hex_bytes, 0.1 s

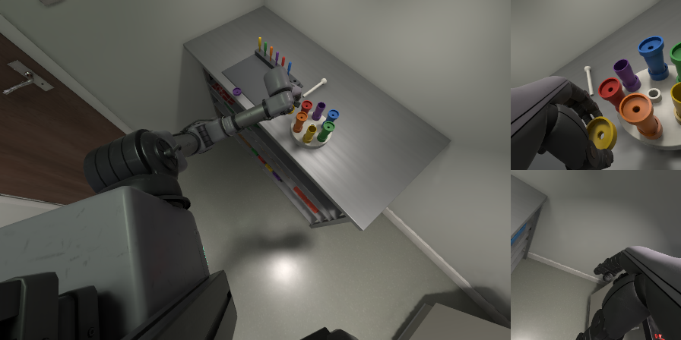R 444 388 -297, 0 100 0, 93 0 36, 96, tips 15 -12 123, 26 105 124, 5 106 125, -16 106 122, -40 102 103. L 146 601 521, 1 100 0, -63 0 -78, 41, tips 14 -17 125, 23 -74 125, 5 -74 125, -12 -42 56, -28 -39 51. Base. Head 69 69. Camera 1613, 0 93 36, 100 0 0

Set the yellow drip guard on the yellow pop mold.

8008008008008008000008008008008008008008008008008008008008008008009098147B07F17F27C6BA3800800800800800800800800800800800800800800800800800800800800
